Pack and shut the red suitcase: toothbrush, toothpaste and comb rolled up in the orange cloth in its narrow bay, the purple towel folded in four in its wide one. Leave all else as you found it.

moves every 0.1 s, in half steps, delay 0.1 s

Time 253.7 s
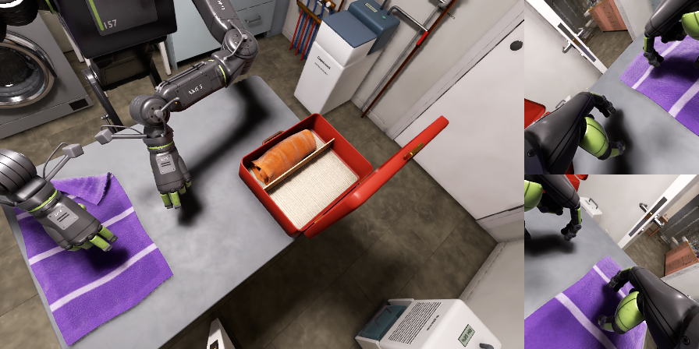C562 R426663288500600500578500437055t515512624i524582626m506582626r490541566l478539560e340613332 L464663316501600500461500592055t515488624i524418625m506418625r490460566l479461559e505615401

B478450500
B480456500
B483462500
B487471500
B492481500
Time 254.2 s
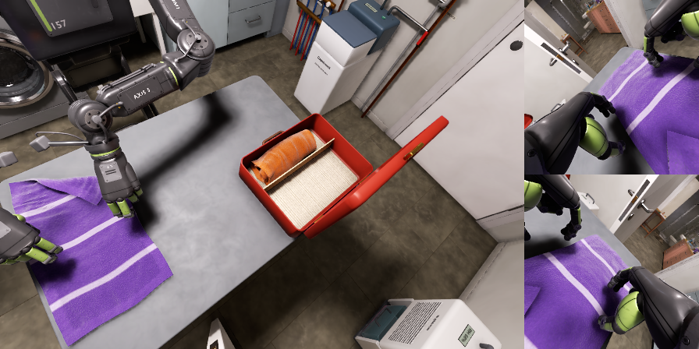C562 R401663281501600500578500437055t515512624i524582626m506582626r490541566l478539560e313613324 L438663310501600500461500592055t515488624i524418625m506418625r490460566l479461559e479615395

B496491500
R506496504
hold
hold
hold
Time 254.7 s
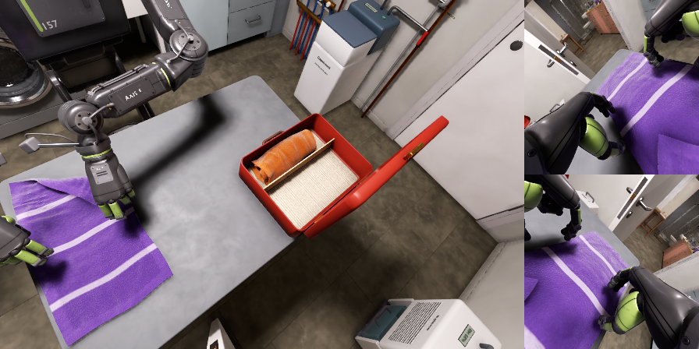C562 R398663280500600500578500438055t515512624i524582626m506582626r490541566l478539560e308613323 L436663309500600500461500592055t515488624i524418625m506418625r490460566l479461559e473615393

hold
hold
hold
hold
hold
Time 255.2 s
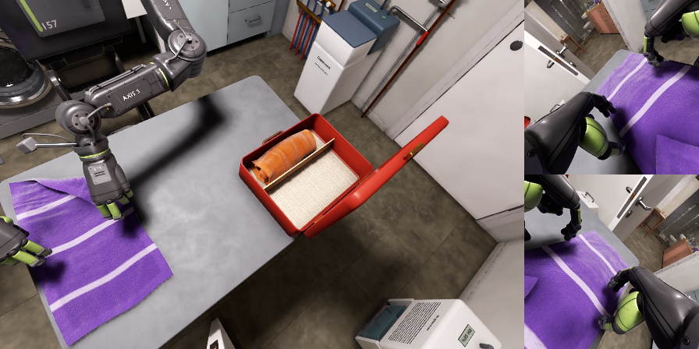C562 R397663280500600500578500437055t515512624i524582626m506582626r490541566l478539560e307613323 L435663309501600500461500592055t515488624i524418625m506418625r490460566l479461559e473615393

R500508502t500504500i500496500m500496500 L500508502t500496500i500504500m500503500
R498520498t500506500i500495500m500495500 L498520500t500494500i500505500m500510500
R496534496i500495500m500495500 L496536496i500505500
R496542496t500504500i500495500m500494500 L496546494t500496500i500505500m500504500
R498544498t500504500i500495500m500495500 L496544496498500502500t500496500i500504500m500502500
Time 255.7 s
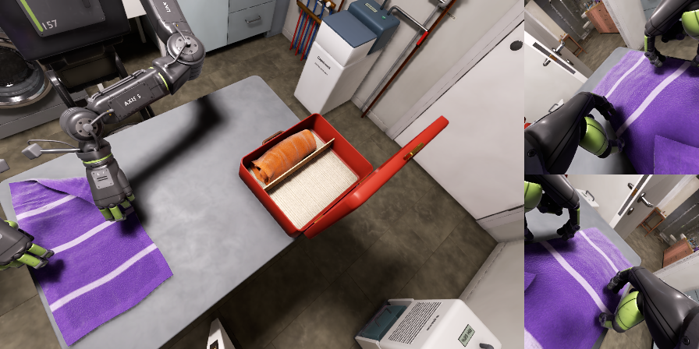C562 R397669279500600500578500437045t515517624i524577626m506577626r490541566l478539560e308615323 L435669308500600500461500592043t515483624i524423625m506427625r490460566l479461559e472618393

R500536498t500504500 L498536500i500504500
R500530502498500500500m500498499 L500532502t500495499i500502500m500503500
R500526502t500510498i499494499m500494498r500500498l501500498 L500528504t500498500m500501500
R500520502t500501500i500499500m501500500r500500501l501500500 L500520504t500492499i499503500m500503500r500500499l500500499
R500514502i500501500m500501501 L500512502t500501500i500499500m500499500r500499500l501500500
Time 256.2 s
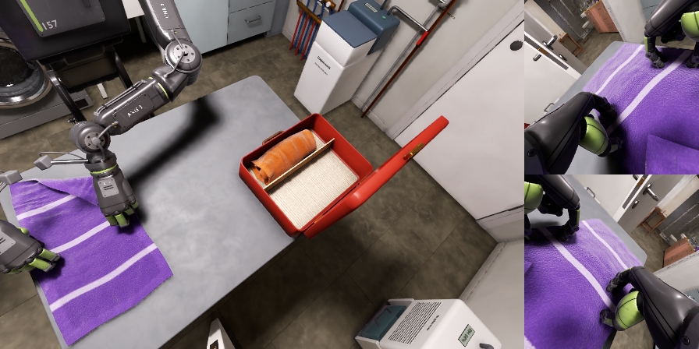C562 R397678278501600500578499438032t515523624i523571625m506570624r490541565l479539559e309618324 L434679307500600500461500592035t515478624i524427625m506428625r490460566l479461559e469623394

Rt500497501m500503501l500500501 L502508502i500500501
Rt499496501m500503501 Lt500504501m500498501r500500501l500500501
Ri500502500m500503501
Rt499495501i500502500m500503501 Lt499504501i500499500m501498501
R498512504t500502501i500496501m500497501 Lt500497501i500506500m500504501
Rt500503500i500496500m500496500 L500510504t500496500
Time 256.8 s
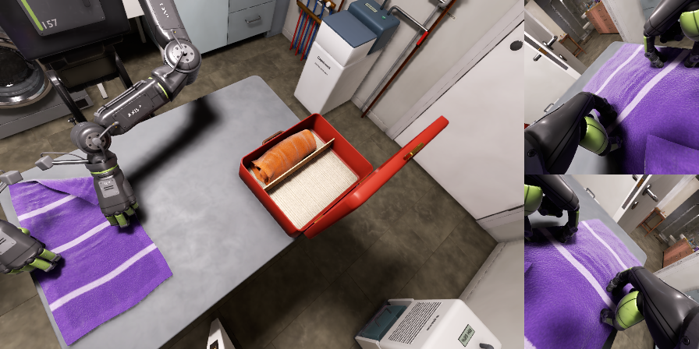C562 R397678278501600499578499438033t515524624i523572625m506571625r490541566l479539560e309618324 L434679307500600499461501592033t515477624i524429626m506429625r490460566l478461560e469624394

Rt500504500i500495500m500495500 L500512504t500495500m500504500
R498512504t500505500i500493500m500495500 Lt500494500i500507500m500505500
Rm500495500 L502512504t500494500i500507500m500505500
Rt500505500i500494500m500495500 Lt500494499i500508499m500505500
Rt500501500i500492499m500495500 Lt500493499i500509499m500505500
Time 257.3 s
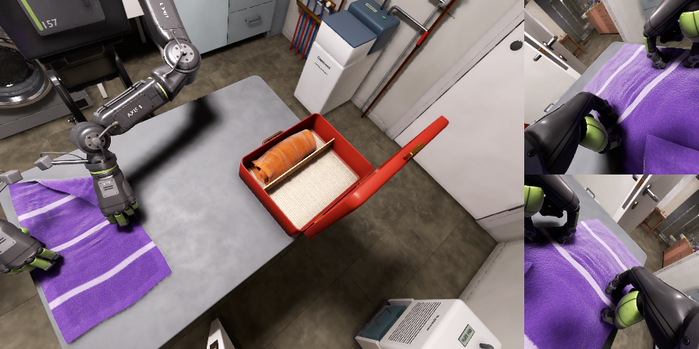C562 R397678278501600499578499438025t515525625i524566626m506565625r490541566l479539560e309618324 L434679307500600499461501592024t515474625i524436626m506435625r490460566l478461560e469624393

Ri500492499m500495500 Li500508499m500505500
Ri500493499m500495500 Li499507499m500505500
Ri500494500m500495500 Lt501496500i499507499m500505500
Rt500501500i499494500m500495500 Lt501496500i499506499m500504500
Ri499494500m500495500 Lt501495500i500506499m500504500
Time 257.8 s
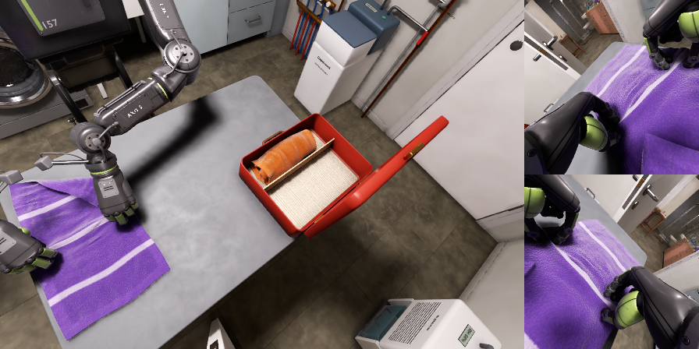C562 R397678278501600499578499438018t515525625i524558626m506558625r490541566l479539560e309618324 L434679307500600499461501592010t514469624i524444626m506443625r490460566l478461560e469624393

Ri499492499m500495500 Lt501494500i500506499m500504500
Ri500492499m500494500 Lt501496500i499506499m500504500
Ri500493498m500494500 Lt501499499i499506499m500504500
Rt501505499i499496499m500498499 Li499501499m500505500
R496510504t501515497i498495498m499495497r500500499l500500499 L504510504m500505500
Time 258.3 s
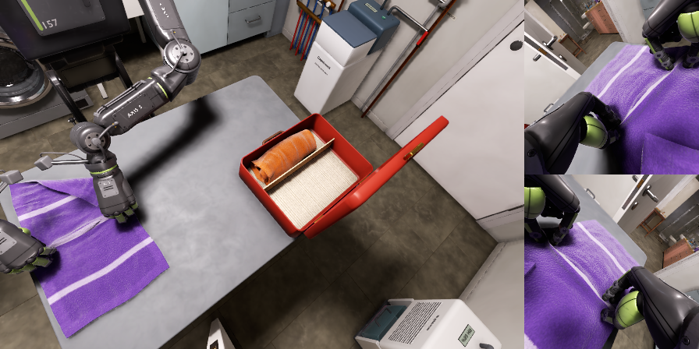C562 R397678278501600499578499438012t514524625i524549625m507553626r490541566l479539560e309619324 L434679307500600499461501592004t514467625i525449626m507447625r490460566l478461560e469624393

R496500504t502525493i496491496m499491494r500500497l501500497 L502500506m500505500
R496488504t503531490i496488495m498487493 L502488508t501488497i498506498m499503498r500500499l501500499e504486496
R496478502m499488494r500500497 L502478506t502478493i497510496m499507495r500500497l501500497
R498472502i497490495r500500497l501500497 L504472506t503471489i496513494m498510493
R498474504t502525491m500489495 L502474506r500500497
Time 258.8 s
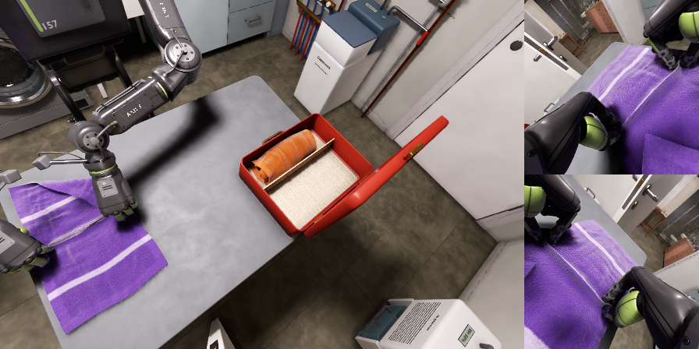C562 R397676278500600500578500438001t515531624i525546624m505549624r490541563l479539557e309618324 L434677307500600500461500592000t515466624i523452625m506451625r490460565l479461559e470622393

R498478504t502526491r500500497 L502482504i496514494r500500497l501500497
R498486502i495487494m498488494r500500497l500500498 L502490502r500500497
Rl500500498 L502494502r500500497
Rt502524491r500501497 Lt503473489i500516493r500500497l500500498
Ri493487494l500501498 Ll500500498
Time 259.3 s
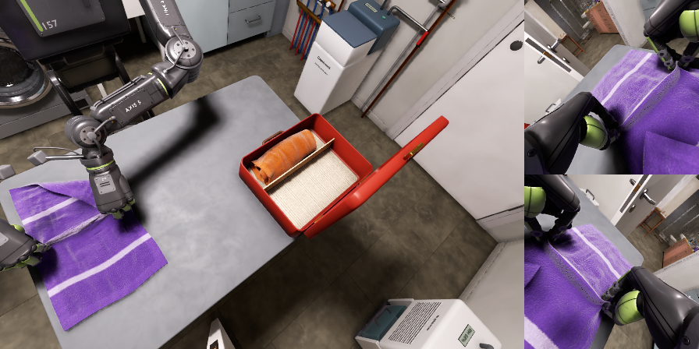C562 R396672278500600500578500438000t517534624i526548625m504545623r490540559l479539553e308616324 L434673307500600500461500592000t514465624i517450625m508451625r491460561l480461555e470620393

Lr500499497
Rt500525490m500491495r499501498 Lt502472489i494513494m497512493l500499498
Rl500501499 Li493511495
Rr499501499 Lr499499499
Rr500502499l500501500 Li494513494l500499499
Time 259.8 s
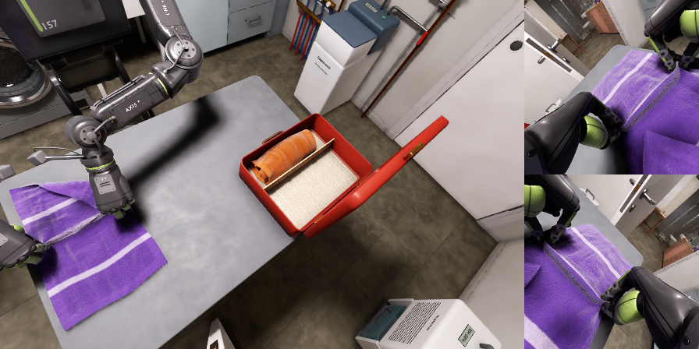C562 R396672278500600500578500437000t518535624i527548625m506546624r490542556l479540551e308616324 L434673307500600500461500592000t516464624i525452625m505452625r491459557l479460552e470620393

Rm498490494l500501500 Li499516493r499499499
Li499516493r500498499
Ll500499500
R500494502 L502494504
R504480504498500498500 L506480508498500498500i493513494
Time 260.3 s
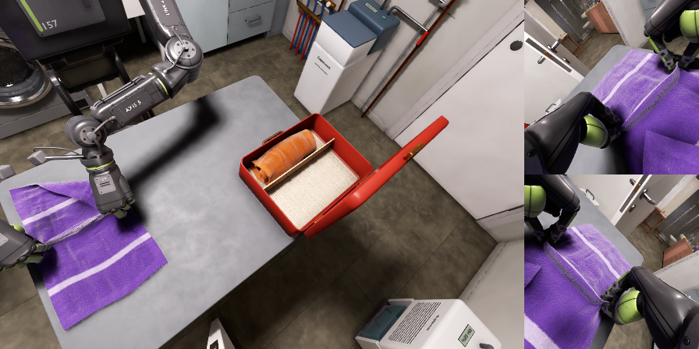C562 R396672278500600500578500437000t519534624i527549625m507546624r490543556l478542551e308616324 L434673307500600500461500592000t517463624i526451625m504453624r490458556l478459551e470620393

R510460509496500496500 L509460511494500498500
R515432515494498494500 L515432515490498495500
R519408519492498492500 L521410521488498495500
R523396521491498489500 L525398523488498493500e535452512
R523394521491498487500 L525396523488498493500e533446512
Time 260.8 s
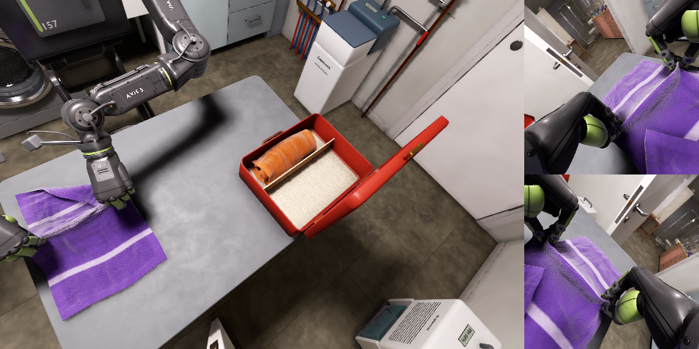C562 R400659280505600496578493438000t519534624i527549625m507546624r490543556l478542551e307613324 L437660309503600493460507591000t517463624i527452625m504453624r490457556l478458551e476615395

R523398521491498487500e504478494 L525396523486500493500
R527398523491498487500e506478492 L527398525486500493500
R537402528491498487500e519484487 L536402530486498493500
R544410534493498490500e531492482 L546410536488498495500
R558420543492500492500e547496474 L558422545490498495500
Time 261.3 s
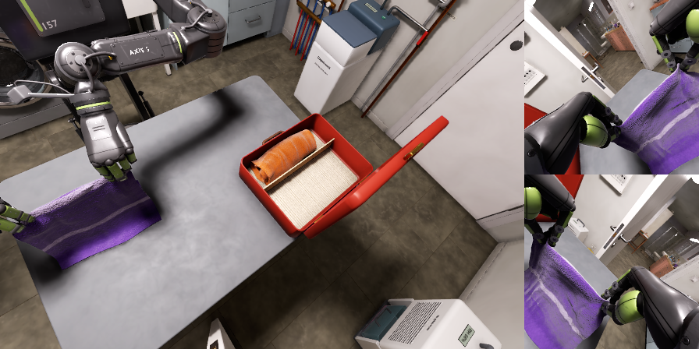C562 R407632286517598487578479441000t519535624i527549625m507546624r490543556l478542551e308608322 L445633315509598481459521589000t517463624i527452625m504453624r490457556l478458551e485602400

R567434550494500494500e568496470 L567436552492500496500
R577448554494498494500e578498470 L577448556492500498500
R581458558e584498472 L581458558494500498500
R581464560496500496500e593494477 L581464560496500498500
R581468558496500496500e595492481 L581468560494500498500
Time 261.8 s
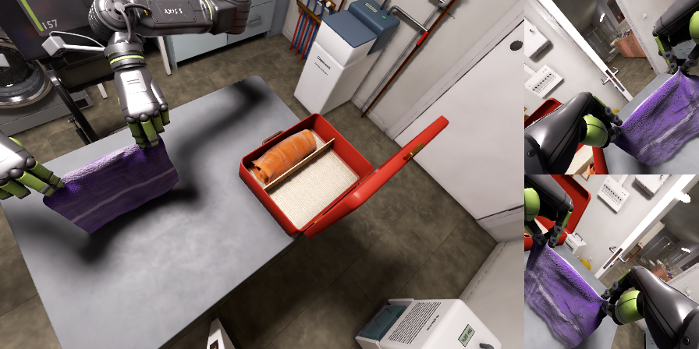C562 R426616298523596483577471443000t519535624i527549625m507546624r490543556l478542551e327607314 L464617327512596473460529587000t517463624i527452625m504453624r490457556l478458551e499596417

R583468558494498494500 L583468560494498498500
R585468561 L583468562496498496500
R585464561496500496500 L583464562494500496500
R583468560494500494500 L583468560494500498500
R583468558494500494500 L583470560494500498500e515496593
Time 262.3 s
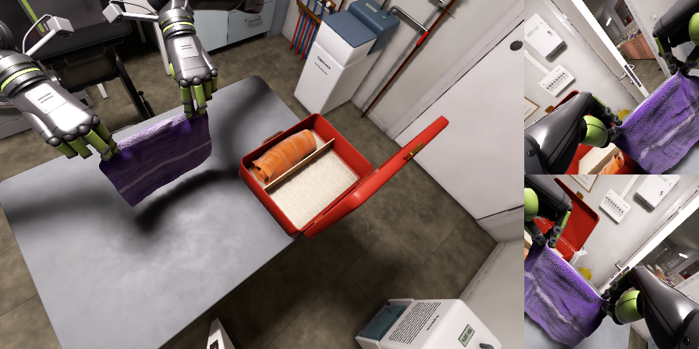C562 R449608313527594480575466444000t519535624i527549625m507546624r490543556l478542551e353603312 L486608343515594469460535585000t517463624i527452625m504453624r490457556l478458551e509596440

R581468558496498494500 L583468560496500498500
R581468558496498494500e589472525 L581466558494498498500
R575472554496500496500e581470530 L575470554494498498500
R558474541496500496500 L558474543496500498500
R537484528 L536482530
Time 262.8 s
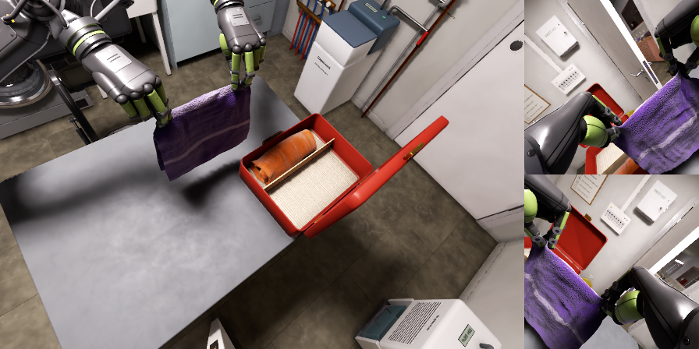C562 R472600329531592476574461445000t519535624i527549625m507546624r490543556l478542551e378596318 L508600359517592464460540582000t517463624i527452625m504453624r490457556l478458551e511596464

R515488513 L515488513
hold
hold
hold
hold
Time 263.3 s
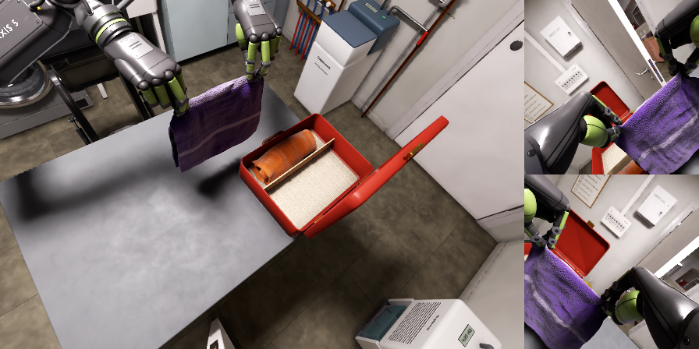C562 R478598332532592476574460446000t519535624i527549625m507546624r490543556l478542551e384594321 L514598362517591463460540582000t517463624i527452625m504453624r490457556l478458551e511596468

hold
R494498500
L494498500
hold
hold
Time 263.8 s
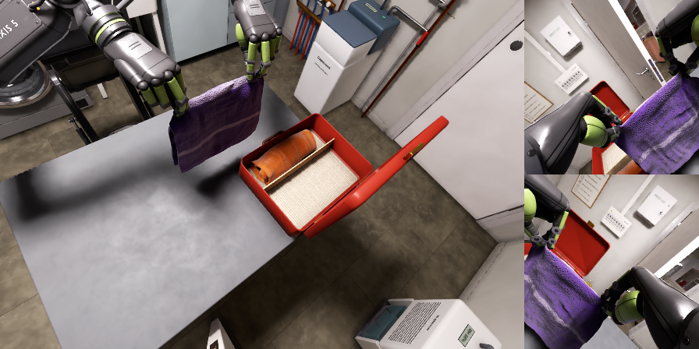C562 R478598332532591476574460446000t519535624i527549625m507546624r490543556l478542551e383595321 L514598363517591463460540582000t517463624i527452625m504453624r490457556l478458551e511596468

hold
hold
hold
hold
B501503500
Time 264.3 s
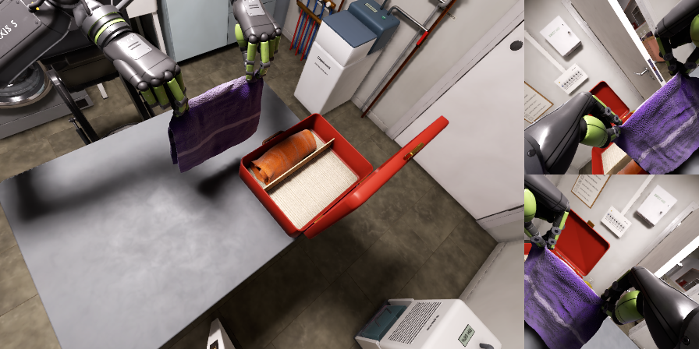C562 R477598332532591476574460446000t519535624i527549625m507546624r490543556l478542551e383595321 L514599363517592464460540582000t517463624i527452625m504453624r490457556l478458551e511596468

B505511500
B511522500
B516533499
B521543499
B524550499
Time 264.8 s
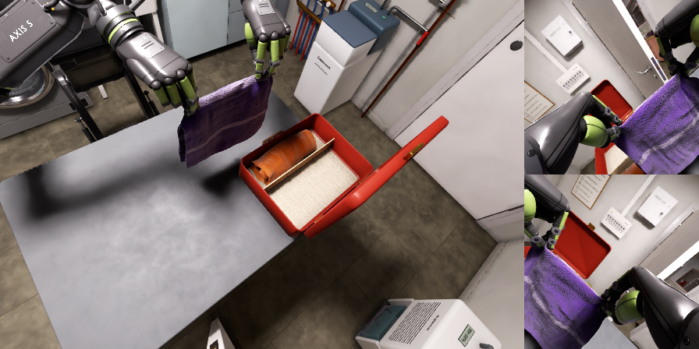C562 R485597334533591476573459446000t519535624i527549625m507546624r490543556l478542551e393595323 L521598364518591464461540583000t517463624i527452625m504453624r490457556l478458551e520596470

L504498504498500500500 B525553500
B526555499
B526553499
B525551499
B521544500
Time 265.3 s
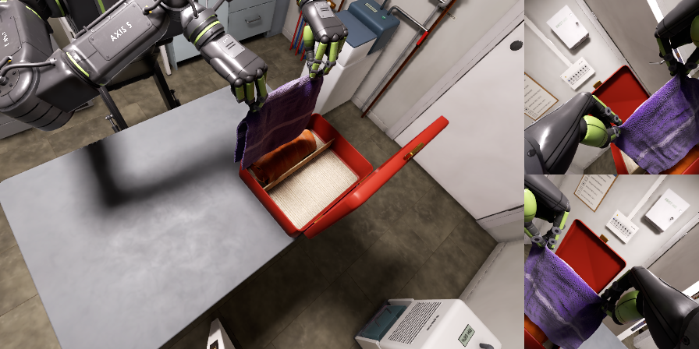C562 R517598341532591476574460446000t519535624i527549625m507546624r490543556l478542551e423595330 L553598371517591463461541582000t517463624i527452625m504453624r490457556l478458551e551596477

B517537500
B513527500
B508517499
hold
hold
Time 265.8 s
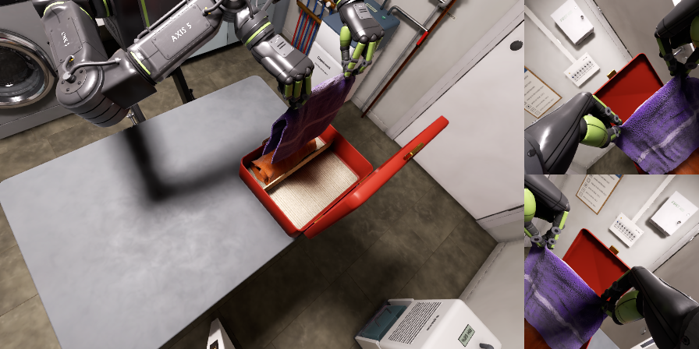C562 R536598345532592476574460445000t519535624i527549625m507546624r490543556l478542551e441595334 L573599375517591463461541582000t517463624i527452625m504453624r490457556l478458551e570596480

hold
hold
hold
hold
hold
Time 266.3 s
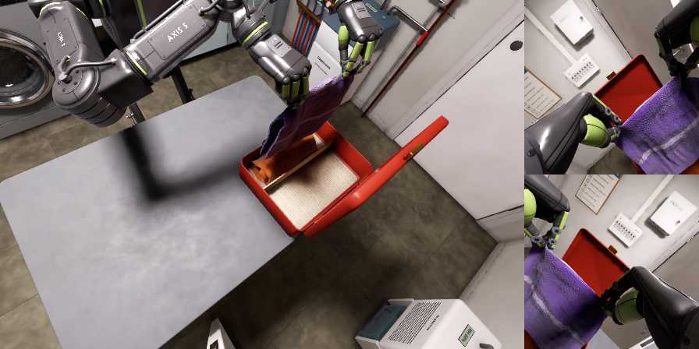C562 R535598345532591476573460445000t519535624i527549625m507546624r490543556l478542551e442595334 L571598375517591463461541582000t517463624i527452625m504453624r490457556l478458551e570596481

hold
hold
hold
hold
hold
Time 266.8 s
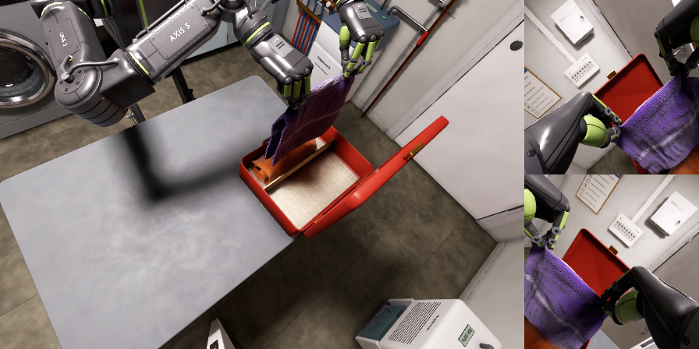C562 R535598345532591476573460445000t519535624i527549625m507546624r490543556l478542551e441595334 L572598375517591463461541582000t517463624i527452625m504453624r490457556l478458551e570596481

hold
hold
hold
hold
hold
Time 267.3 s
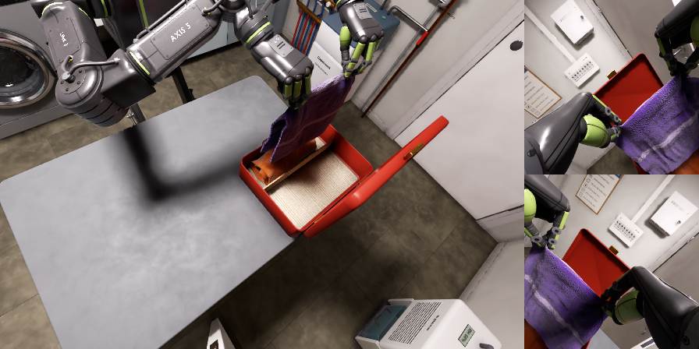C562 R536598345532591476573460445000t519535624i527549625m507546624r490543556l478542551e442595334 L572598375517591463461541582000t517463624i527452625m504453624r490457556l478458551e570596481

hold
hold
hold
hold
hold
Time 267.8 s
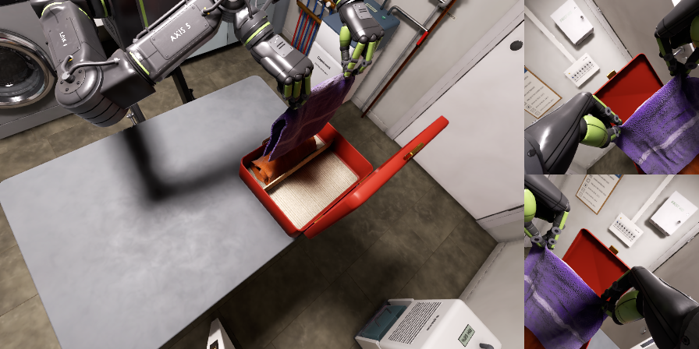C562 R536598345532591476573460445000t519535624i527549625m507546624r490543556l478542551e442595334 L572598375517591463461541582000t517463624i527452625m504453624r490457556l478458551e570596481

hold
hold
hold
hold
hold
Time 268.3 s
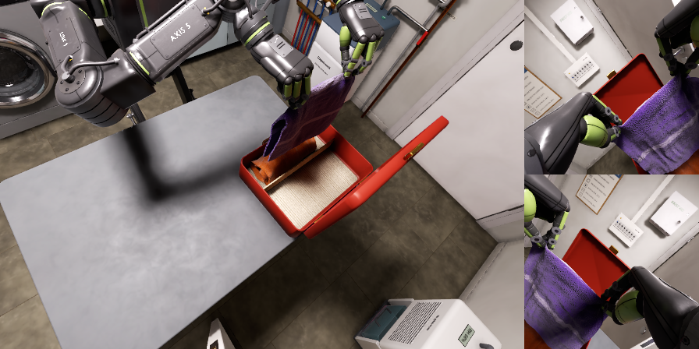C562 R536598345532591476573460445000t519535624i527549625m507546624r490543556l478542551e442595334 L572598375517591463461541582000t517463624i527452625m504453624r490457556l478458551e570596481

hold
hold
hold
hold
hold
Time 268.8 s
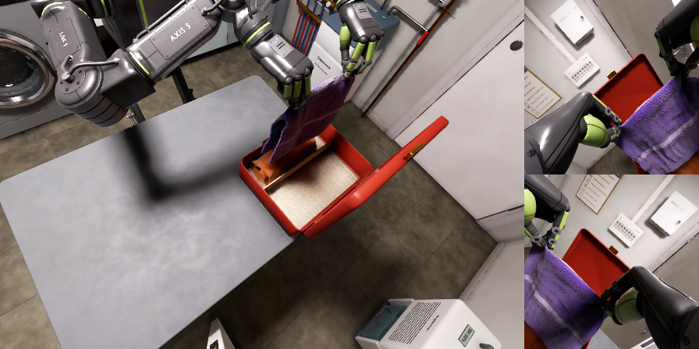C562 R536598345532591476573460445000t519535624i527549625m507546624r490543556l478542551e442595334 L572598375517591463461541582000t517463624i527452625m504453624r490457556l478458551e570596481

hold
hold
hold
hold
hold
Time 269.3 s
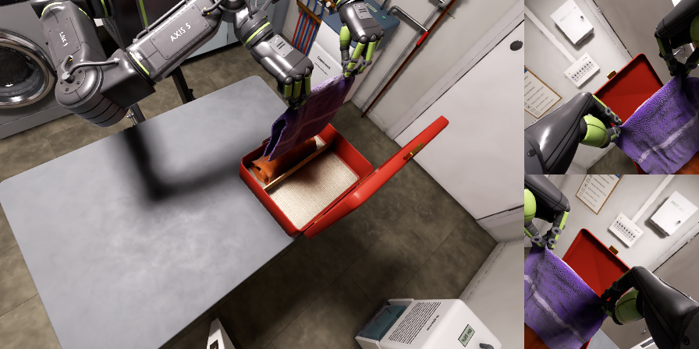C562 R536598345532591476573460445000t519535624i527549625m507546624r490543556l478542551e442595334 L572598375517591463461541582000t517463624i527452625m504453624r490457556l478458551e570596481

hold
R505506490502500502500 L505506490502500500500
R515516477504500504500 L515516477506500502500
R528532459506500508500 L528530457510500505500
R537542446508500508500 L537540446512500505500
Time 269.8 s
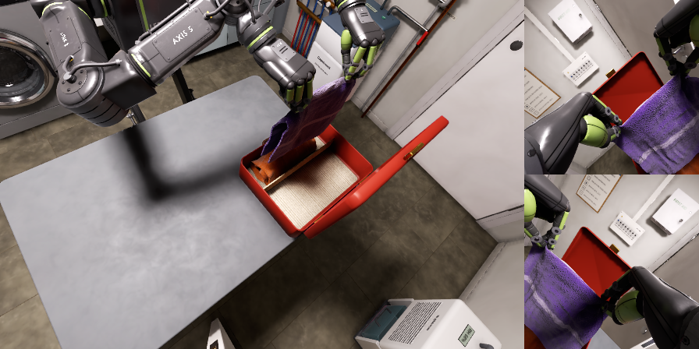C562 R537599343531592477574462445000t519535624i527549625m507546624r490543556l478542551e442595334 L574600373517592465460539583000t517463624i527452625m504453624r490457556l478458551e570597478

R539550444508498508500 L537550444512500505500
R537552452508498508500 L535552450512500505500
R530554462506500506500 L528552459510498503500
R526556467504500506500 L524554467506498502500
R522558469 L522558469
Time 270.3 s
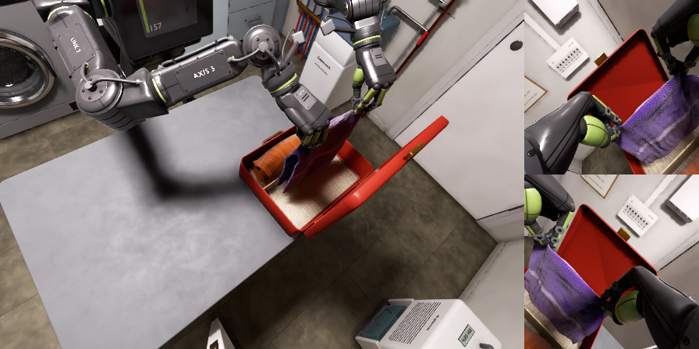C562 R547614330522596484577472443000t519535624i527549625m507546624r490543556l478542551e447601337 L584614360512596475459527587000t517463624i527452625m504453624r490457556l478458551e570600465

R522562471e510524509 L522560471500500500500e497518480
R522562471 L522562471e495522476
R522558469 L524558469e493526472
R524556467500500498500 L524558467e492526468
R526556467 L524556465e490524463
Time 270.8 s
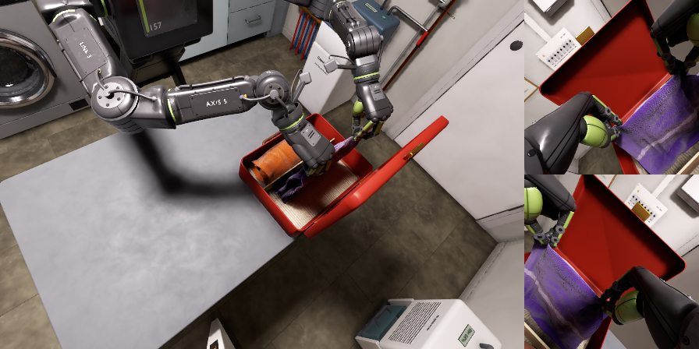C562 R554630321520597485578474443000t519535624i527549625m507546624r490543556l478542551e450607339 L590631351511597477458526587000t517463624i527452625m504453624r490457556l478458551e569606459

R526554465 L524554465e490518461
R524556467 L524556465e486522461
R519554473500500500500 L522552471500500500500
R513552481502500502500e531506528 L513554481504500502500
R498552500508502508500e521496519 L498552500510500505500
